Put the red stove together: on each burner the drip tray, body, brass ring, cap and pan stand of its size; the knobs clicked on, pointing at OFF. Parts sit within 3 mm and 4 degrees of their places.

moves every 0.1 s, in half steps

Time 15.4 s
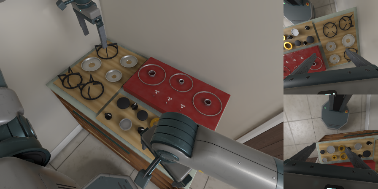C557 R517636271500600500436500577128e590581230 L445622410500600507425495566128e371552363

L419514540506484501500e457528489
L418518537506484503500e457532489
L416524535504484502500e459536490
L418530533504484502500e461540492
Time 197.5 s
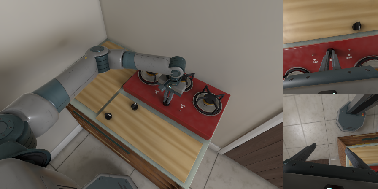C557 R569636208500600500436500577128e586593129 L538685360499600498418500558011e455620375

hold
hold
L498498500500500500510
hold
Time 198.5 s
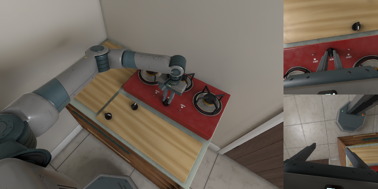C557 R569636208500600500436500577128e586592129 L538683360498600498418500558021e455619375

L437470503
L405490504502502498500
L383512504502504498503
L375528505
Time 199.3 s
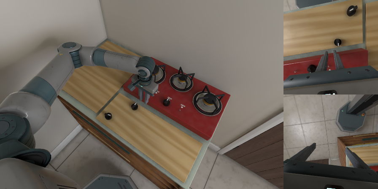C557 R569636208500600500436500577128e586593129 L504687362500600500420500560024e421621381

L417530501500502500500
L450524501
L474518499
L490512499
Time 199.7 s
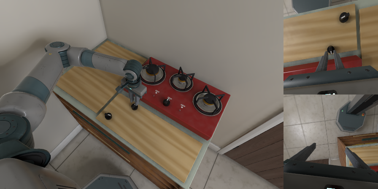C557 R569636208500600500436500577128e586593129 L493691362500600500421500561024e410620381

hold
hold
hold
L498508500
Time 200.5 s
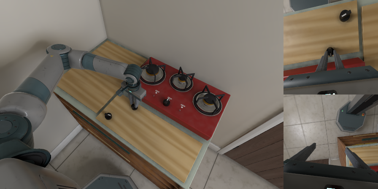C557 R569636208500600500436500577128e586593129 L492698362499600500421499562024e410623380

L498532498
L498518498
hold
hold
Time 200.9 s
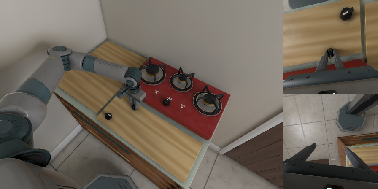C557 R569636208500600500436500577128e586593129 L492701362499600500421499562024e410625380

L498500500500500500476
hold
hold
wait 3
L500486500
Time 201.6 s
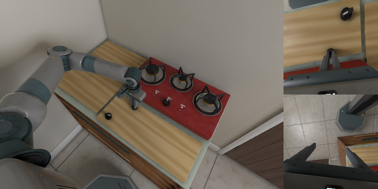C557 R569636208500600500436500577128e586593129 L492701362500600500421499562011e410625380

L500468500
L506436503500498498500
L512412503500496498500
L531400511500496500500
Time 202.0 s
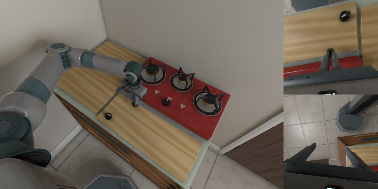C557 R569636208500600500436500577128e586593129 L494691362500600501421500561011e410621381

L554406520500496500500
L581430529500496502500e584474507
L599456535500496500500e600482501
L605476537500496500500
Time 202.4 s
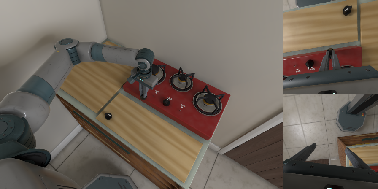C557 R569636208500600500436500577128e586593129 L508679368499600500419500559011e422617382

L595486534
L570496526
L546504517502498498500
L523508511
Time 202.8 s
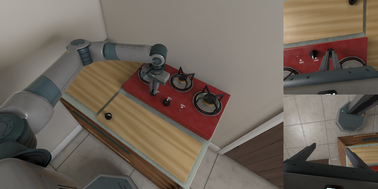C557 R569636208500600500436500577128e586593129 L520679372499600500418499558012e435616381

L510508505
hold
L498502500
hold
hold
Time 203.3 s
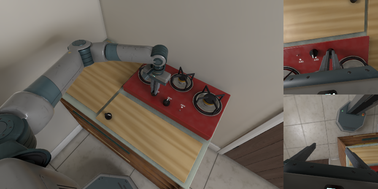C557 R569636208500600500436500577128e586593129 L521680373500600500418500558011e436617380

hold
L496510498500500498500
L496520498
L496530498
L498530498
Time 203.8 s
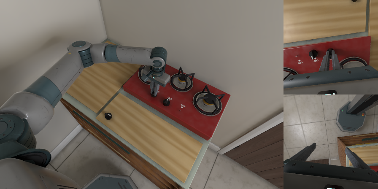C557 R569636208500600500436500577128e586593129 L521683372500600500418500558011e435619380

L498526498
L498520500
L498510500
hold
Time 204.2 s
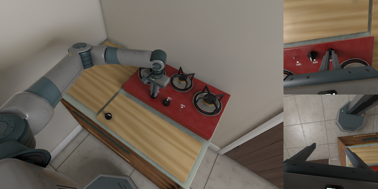C557 R569636208500600500436500577128e586592129 L521686372500600500418500557011e435620380

hold
hold
L498514500
L498522500
L498532500
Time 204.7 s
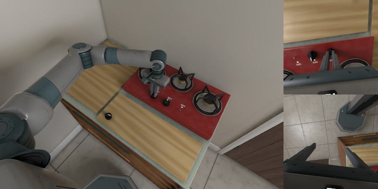C557 R569636208500600500436500577128e586593129 L521686372501600500418500557011e436620380

L496538500
L496540500
hold
hold
L496528500
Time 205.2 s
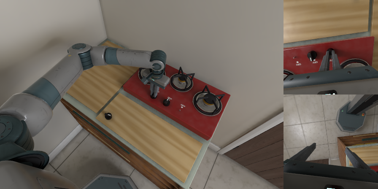C557 R569637207500600500436500577128e586593129 L521686372501600500418500557011e436621380

L496516500
L496506500
L496496500
L498494500
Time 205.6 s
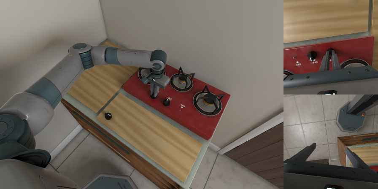C557 R569637208500600500436500577128e586593129 L521686372500600500418500557011e436621380

hold
hold
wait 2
L498498500
hold
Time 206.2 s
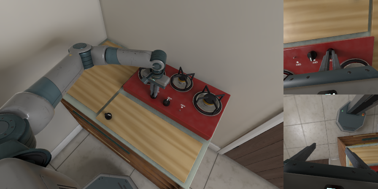C557 R569636208500600500436500577128e586593129 L521686372500600500418500557011e435621380

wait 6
L498498500500500500510
hold
hold
hold
hold
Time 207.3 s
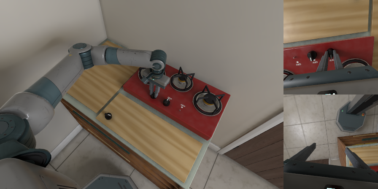C557 R569636208500600500436500577128e586593129 L521686372500600500418500557021e435621380

hold
hold
L498488500
L498472498
L492460497500502500500
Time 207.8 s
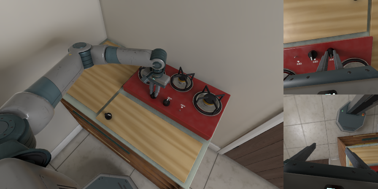C557 R569636208500600500436500577128e586593129 L521684372500600500418500558021e435620380

L487460495500506500500
L465470484498516502500
L439486473493532505500
L412500462491548509500
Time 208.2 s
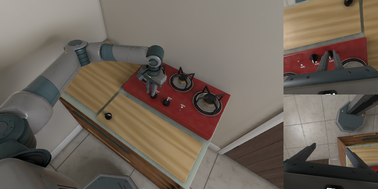C557 R569636208500600500436500577128e586593129 L514679369499600499426500567021e432618381

L390512454489560511503
L379518451488566515500
L373520448490570517500
L373520450492570517500e438494501
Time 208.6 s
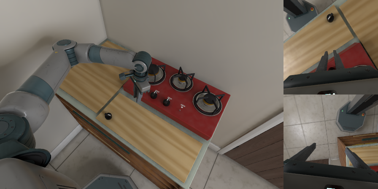C557 R569636208500600500436500577128e586593129 L494682361489599495457500590024e419618382

L373520450492570517500
L372518452494570519500
L372518452496570520500
L378518455498568520500
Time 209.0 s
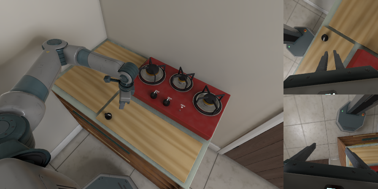C557 R569636208500600500436500577128e586592129 L475685354479598499493500600024e409617382

L384518457500566518500
L405518466502554514500
L430518476501538510500
L459518486501520506500
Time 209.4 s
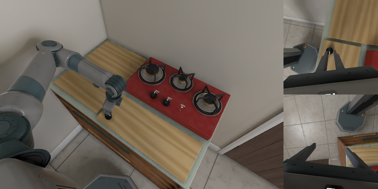C557 R569636208500600500436500577128e586592129 L458689347472596508527499596024e402618380

L479516492
L490510495
hold
hold
L498500500
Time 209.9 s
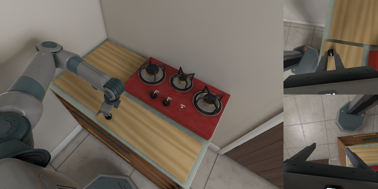C557 R569636208500600500436500577128e586592129 L455691346471595510530500595024e401619380

hold
hold
L498508498500502500500
L498518498
L498534498
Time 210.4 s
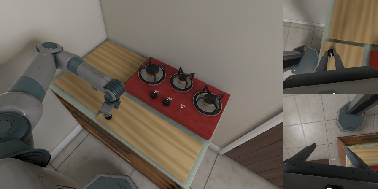C557 R569636208500600500436500577128e586592129 L455693346471595510531500595024e401620380

L500542500500502500500
L500540500
L500532498
L498518498
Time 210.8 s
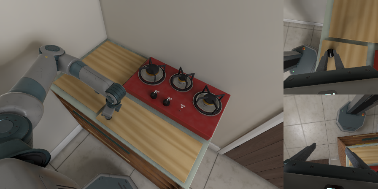C557 R569636208500600500436500577128e586592129 L455700346471595510531500595024e401623379

hold
hold
hold
L498500500500500500476
hold
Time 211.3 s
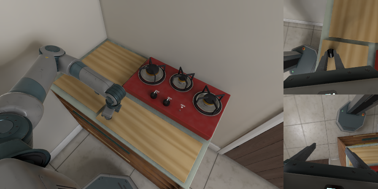C557 R569636208500600500436500577128e586592129 L455701346471595510531500595015e401624379

hold
hold
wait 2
L502488500500498500500
L508474499500496500500e513486505
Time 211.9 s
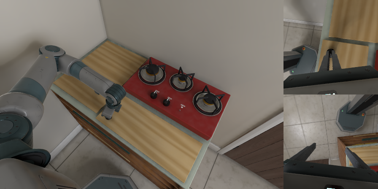C557 R569636208500600500436500577128e586592129 L455700346471595510531500595011e401623379

L532456499500486500500
L557446498500474500500
L589446499500462500500e585480513
L611450500500456500500e607472512
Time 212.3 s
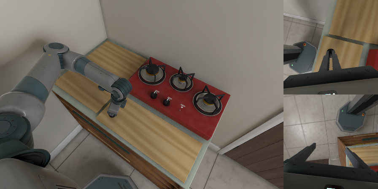C557 R569636208500600500436500577128e586593129 L464692346470595506519500598011e409621381

L625458501500454500500e614472508
L631462500500454498500e616464502
L631466500500454498500e613468496
L631466500502452498500
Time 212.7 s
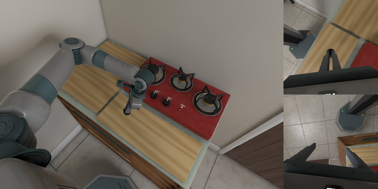C557 R569636208500600500436500577128e586592129 L486686347469595497491500600011e429615382

L631466500502452498500
L633466500502452498500
L633466502500454498500
L633468502500454498500
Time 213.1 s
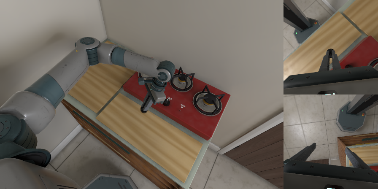C557 R569636208500600500436500577128e586592129 L506681347470595489466500594011e447613379

L633468502500454498500
L633468500502452498500e603482461
L633470500502452498500e603480455
L633476502502452498500e602482449
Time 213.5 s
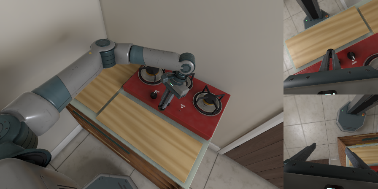C557 R569637208500600500436500577128e586593129 L533675347475595480438500579011e465610372

L626492504502456498500
L614512502502460498500
L580526503502470496500
L546530503502480496500
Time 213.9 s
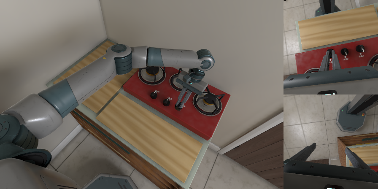C557 R569637208500600500436500577128e586592129 L553675347480595475421499561011e481610363

L518526504
L504518502
hold
L498504500500500500500
